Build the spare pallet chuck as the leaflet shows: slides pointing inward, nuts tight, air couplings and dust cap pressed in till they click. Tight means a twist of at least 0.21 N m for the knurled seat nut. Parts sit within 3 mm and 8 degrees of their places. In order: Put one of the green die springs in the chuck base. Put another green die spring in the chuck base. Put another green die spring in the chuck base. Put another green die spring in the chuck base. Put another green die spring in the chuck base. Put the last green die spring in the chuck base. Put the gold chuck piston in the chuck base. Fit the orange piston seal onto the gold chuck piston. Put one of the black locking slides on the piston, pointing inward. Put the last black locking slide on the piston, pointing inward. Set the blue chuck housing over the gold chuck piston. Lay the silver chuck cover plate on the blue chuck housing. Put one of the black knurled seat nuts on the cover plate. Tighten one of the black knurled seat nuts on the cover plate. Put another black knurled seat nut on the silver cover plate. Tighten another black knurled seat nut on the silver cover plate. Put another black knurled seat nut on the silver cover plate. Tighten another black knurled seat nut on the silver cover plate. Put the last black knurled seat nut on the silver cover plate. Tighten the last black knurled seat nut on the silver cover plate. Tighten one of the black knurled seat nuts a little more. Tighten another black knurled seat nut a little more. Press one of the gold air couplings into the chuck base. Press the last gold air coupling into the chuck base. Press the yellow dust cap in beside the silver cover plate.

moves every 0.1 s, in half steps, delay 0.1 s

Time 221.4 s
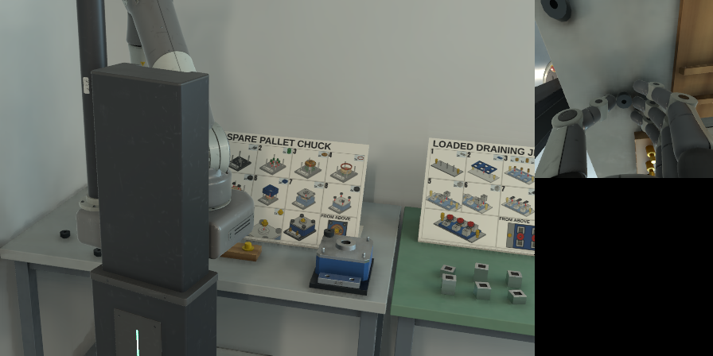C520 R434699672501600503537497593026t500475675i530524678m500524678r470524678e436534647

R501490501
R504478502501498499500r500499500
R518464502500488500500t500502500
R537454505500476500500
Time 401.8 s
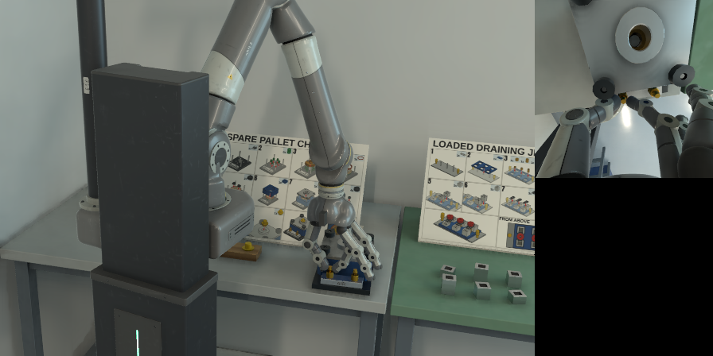C520 R545689628505600497591494460009t500482676i530607669m500514678r470606671e501530639

Rt500494500i500508495m500506500r500509494
Rt500496500i500511492r500513491
Rt500498500i500513490r500514490
Ri500510492r500510492
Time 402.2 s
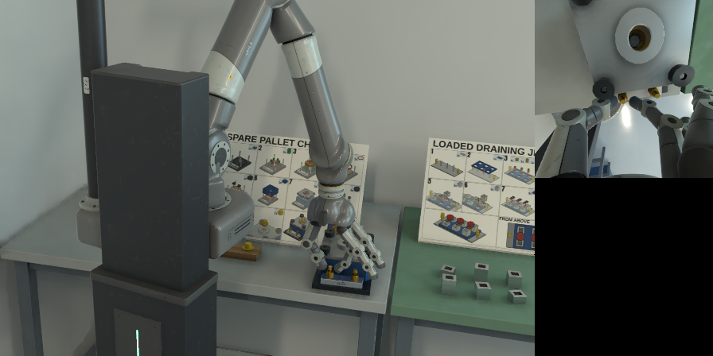C520 R545689628505600497591494460018t500478676i530614666m500519678r470613666e501530639

R500498500r500507495
R500488500i500503497
R500474500r500502498
R499458499i500501499
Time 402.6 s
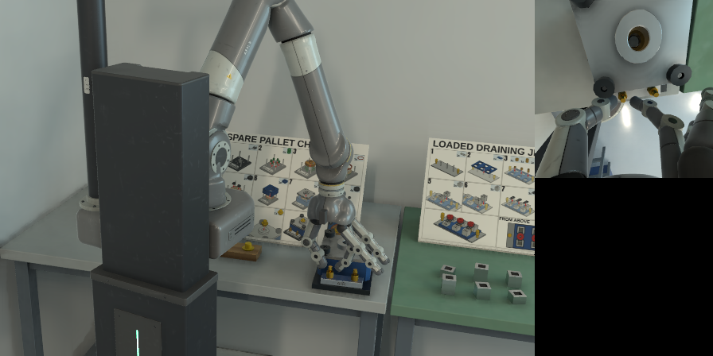C520 R545687628505600497591494460020t500477676i530623658m500520678r470624658e500529639

R496446501i500501499r500502498
R488446511r500505496
R476454524
R454466547r500503497e439478472
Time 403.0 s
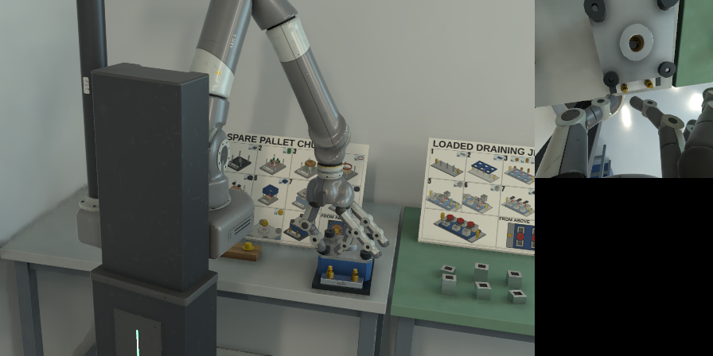C520 R543676629506600498591494460020t500477676i530624657m500520678r470624658e488524635

R433478569e445480466
R423492584500502500500r500499501e450488486
R419504590501502501500e451500509
R414514587e454508523
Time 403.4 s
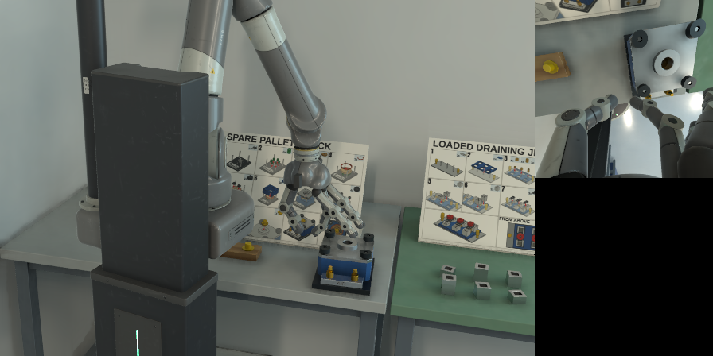C520 R531672643506600498591493459020t500477676i530624657m500520678r470625656e475520630

R409524578
R406536566501498501500
R407546558503496503500
R416548544503496503500
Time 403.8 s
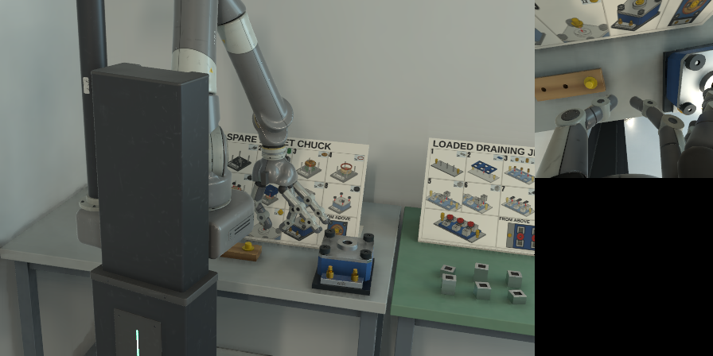C520 R509678662506600497591494460020t500477676i530624657m500520678r470624657e465522637

R431544531503496503500
R452534519501496501500
R473524509501496501500
R487512504
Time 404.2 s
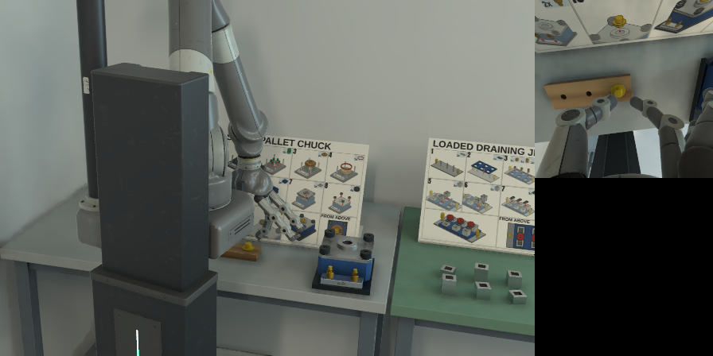C520 R497686668505600497592494462020t500477676i530624657m500520678r470624657e460527646

hold
hold
hold
R499512501t500496500m500504500
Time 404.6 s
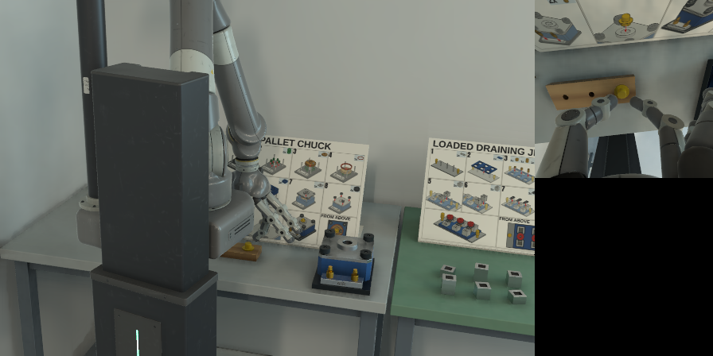C520 R495688668505600498593495463020t500477676i530624657m500520678r470624657e460528647

R499526501501502501500t500495500m500505500
R500530503
R500524500
R500514500
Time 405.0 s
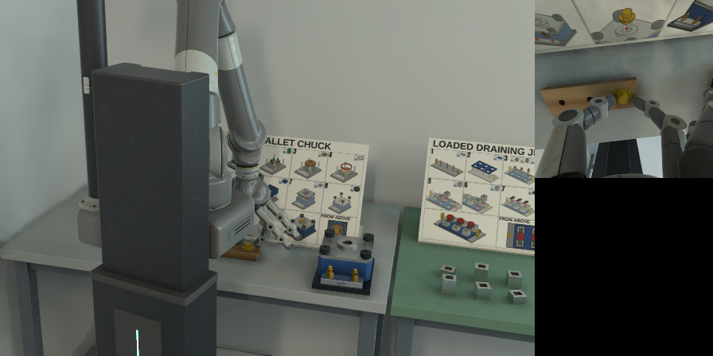C520 R495693669504600498592496462028t500473676i530624657m500524678r470624657e464530651

R500504500
hold
hold
Rt500504500m500495500
Rt500505500
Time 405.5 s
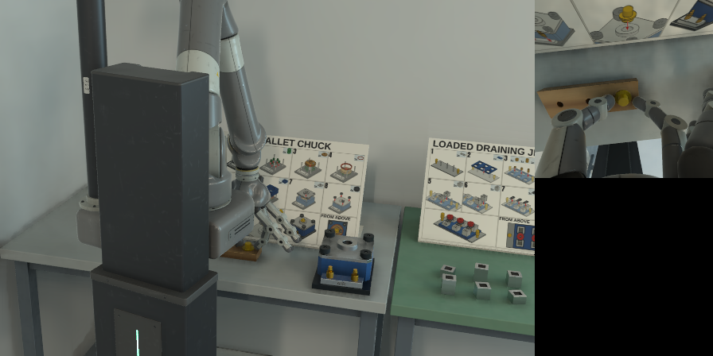C520 R495694669504600499593496462029t500473676i530624657m500525678r470624657e466531653

Rm500495500
Rt500505500m500495500
Rt500505500m500495500
Rm500495500
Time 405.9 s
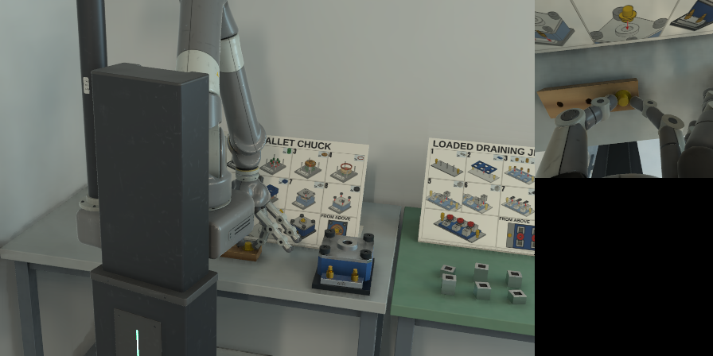C520 R495694669504600499592496462019t500477676i530624657m500520678r470624657e466531653

Rt500505500m500494500
Rt500502499i500500501m500496498
Rt500505498i500497503m500491496r500496503
Rt500508496i500493506m500486493r500493506
